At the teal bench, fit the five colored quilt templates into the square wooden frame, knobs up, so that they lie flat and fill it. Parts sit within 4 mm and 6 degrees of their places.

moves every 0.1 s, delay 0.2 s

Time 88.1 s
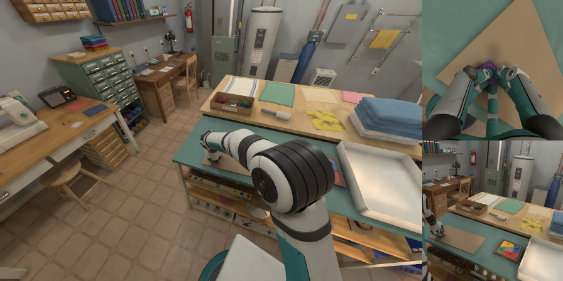C545 R507665385514591538594500466012t500487646i513496647m509512646r492511646l488496646e533550284

R501497499r510486489
R500487499i483506489
R502477499
R513471497500499500500
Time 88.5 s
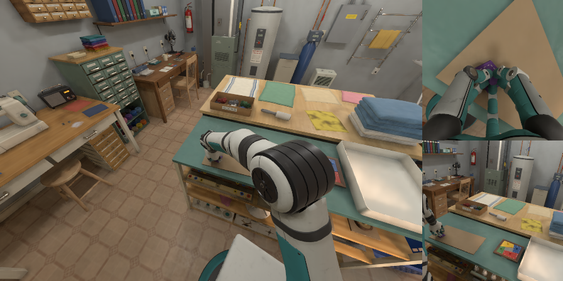C545 R507664385514592538594500466012t500487646i513496646m509511646r492511646l488496646e534549283

R527472496500498500500
R541482495500497500500
R551493494500497500500
R554499494499498500500
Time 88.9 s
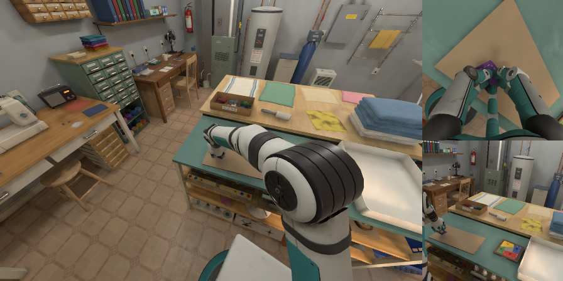C545 R515653384513591539595500468012t500487646i513496646m509511646r492511646l488496646e540543277

R554499493499498500500
R554499493500497500500
R555498493500497500500
R555499493499497499500
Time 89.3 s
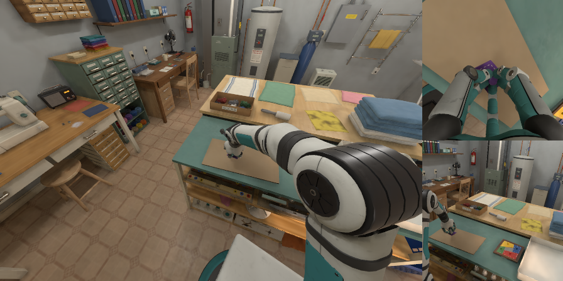C545 R538652382511592538596500472012t500487646i513496646m509511646r492511646l488496646e549539273

R554499493500497499500
R554499493500497500500t500513493r510487490l516507490
R554498493500497500500
R554499493499497500500
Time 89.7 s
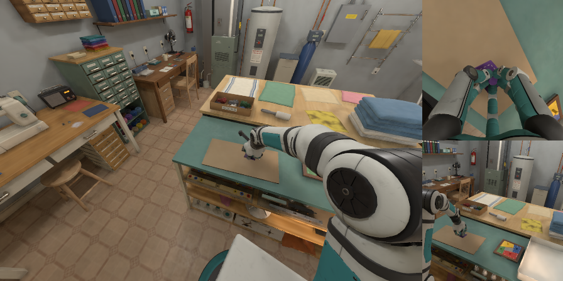C545 R565652380508592538597500477012t500487646i513496646m509512646r492511646l488496646e557538271

R554499493499497499500
R554499493500497499500
R554498493500497500500
R554499493
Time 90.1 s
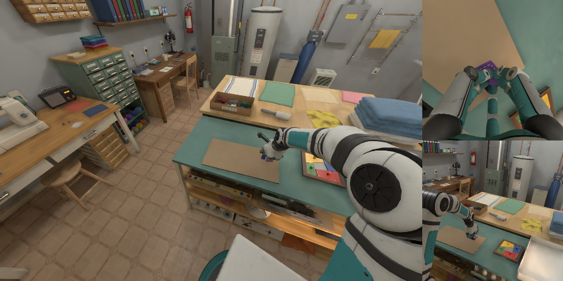C545 R586652378507592538598500481012t500487646i513496646m509512646r492512646l487496646e565538270

R554499493500498500500
R554499493500497499500t499513492i484506490m488484488l516507489
R555499493499497499500
R554499493499497500500
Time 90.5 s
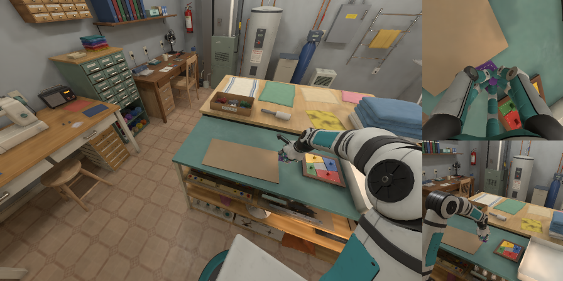C545 R610652375505592538599501485012t500487646i513496646m509512646r492512646l487496646e574541272

R554499493500497500500
R554499493500497499500
R554499493500497499500
R554499493500497500500
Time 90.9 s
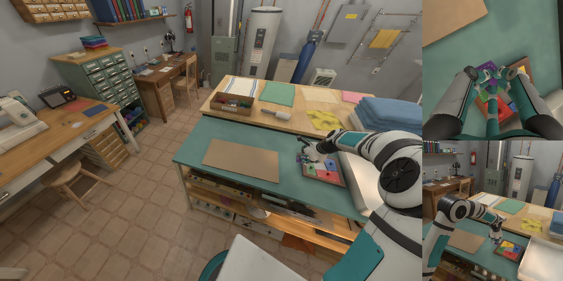C545 R633652373503593537600501490012t500487646i513496646m509512646r492512646l487496646e585546275

R551502494500498500500
R533514495
R513524497500499499500
R503517499
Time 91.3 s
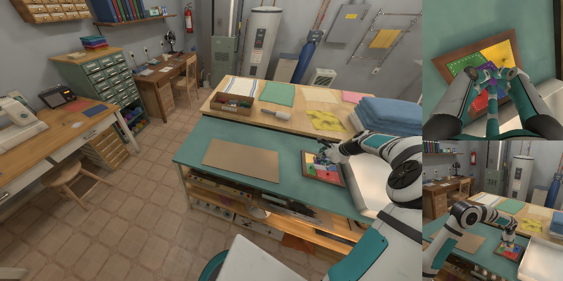C545 R656655371501593537600501494012t500487646i513496646m509512646r492512646l487496646e595553278

hold
hold
hold
hold
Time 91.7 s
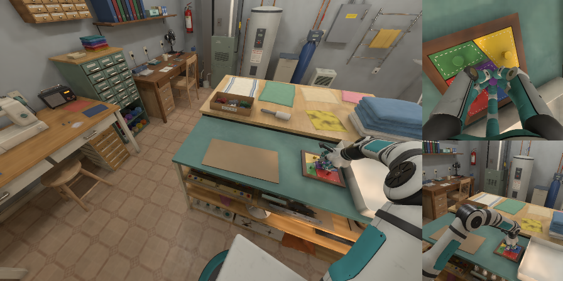C545 R657660371502593537600500495012t500487646i513496646m509512646r492512646l487496646e597555279

Rt499513492i485505491m487484488r510487491l516508490
R499499499
hold
hold
hold
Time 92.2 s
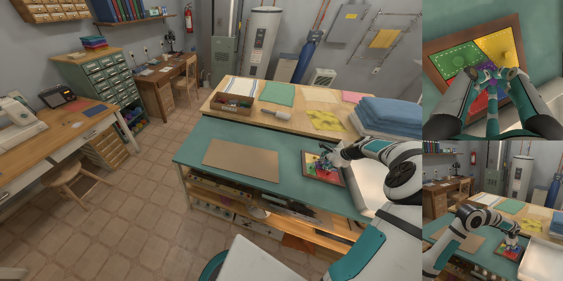C545 R657660371502593537600500495012t500488646i513496646m508512646r492512647l487497646e597555279

R499500500499500500500
R499502500497499500500t499513492m487483487r510486490
R499503500
R500504500499499500500t499513492
R500504499t499513492l516508489
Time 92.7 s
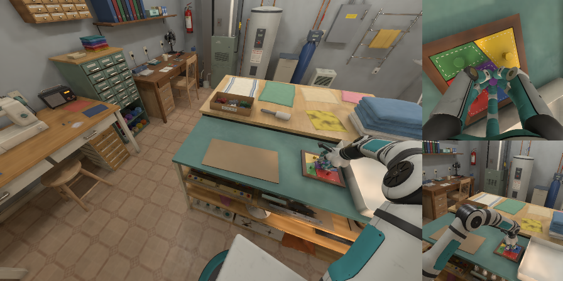C545 R657661371502594534600500496012t500488646i513497646m508512646r492512647l487497646e597556280

R500504499t499513492i486505492
R500503499t499513492
R500503499t499513492
Rt499513492
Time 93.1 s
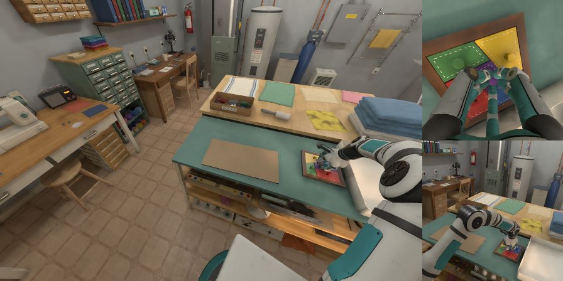C545 R657663371501594534600500496012t500488646i513497646m508512646r492512647l487497646e597557281

Rt499513492
Rt499513492
Rt498513492
Rt498513491
Rt499507496i493502496m493491494r506493495l508504495
Rt500500501i499500500m500499500r500499500l501500500
R500499499t500499500i501500500m500501500r500501500l499500500
R500498499r500501500
Rt500499499i501500499m500500499r500500499l499500499
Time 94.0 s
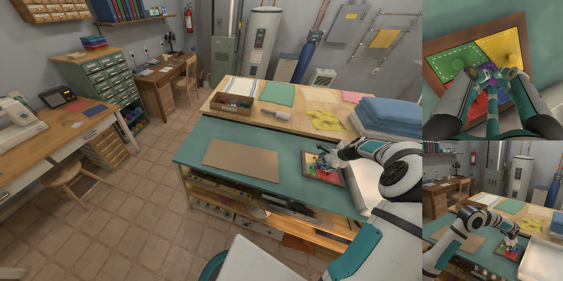C545 R657663371501594534600500496015t500486646i514496647m510514647r491514647l486496647e598557281

R500498499m500500499r499500499
Rt500495499i505498499m503504499r497503499l495499499
R500497499t500491500i508497500m506507499r494507499l491497500
R500491499t500489501i511496501m507509500r494509500l489496501
R500479499t500488501i512496501m507509501r493509500l489496501
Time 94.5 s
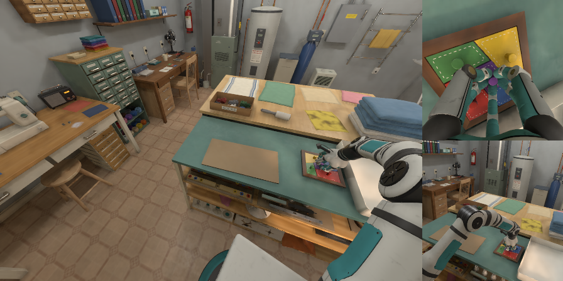C545 R657663371501594534600500496020t500483645i517495646m511515646r489515646l483495645e597557281

R499466497500501500500t500488501i512496500m507509501r494509501l489496501
R497456495500503500500t500489500i511496500m506509500r494509500l489496500
R493453490501507500500m504506500
R488455484502512500500t500496500
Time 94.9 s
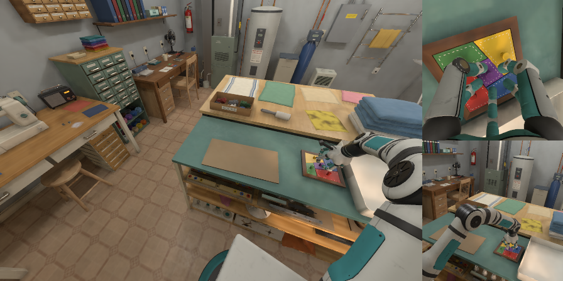C545 R656653371502594534600500495048t500468647i530491646m519526646r481526646l470491647e594552277

R485460479502516500500
R484465477502518500500
R484468477502518500500
R484468478501517499500
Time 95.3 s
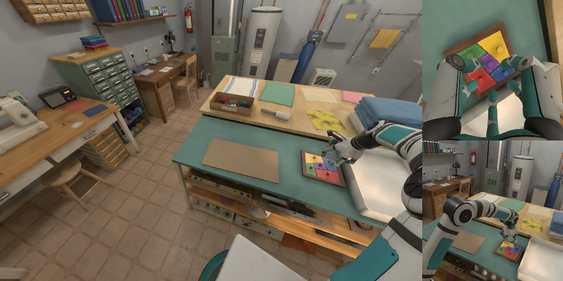C545 R652634364509593536597500475059t500462647i536489647m522530646r478531646l464489646e583540265

R484466478501517499500
R485463478502517500500
R488463481501514500500
R492467488500509500500
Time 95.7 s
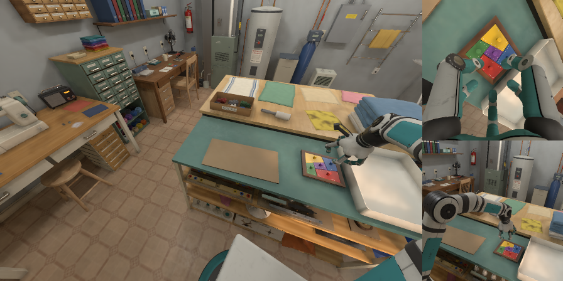C545 R645619354520592535587500450059t500462647i536488647m522531646r478531646l464489646e572533253

R497477494500504500500
R499490497
R500497499
R500499499500500500500
